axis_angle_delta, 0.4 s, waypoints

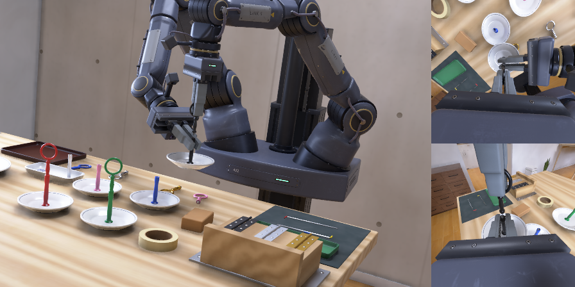R 536 -74 935, 47 80 -38, 86 -50 1, 9. L 535 -74 1013, 0 0 -100, -71 -70 0, 4. Camera 1753 424 1223, -92 -34 -21, -36 92 12

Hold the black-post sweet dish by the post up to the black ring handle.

right position: 0.0 0.0 0.0; gripper: 0.0
left position: -0.1 0.0 -1.0; gripper: 0.0
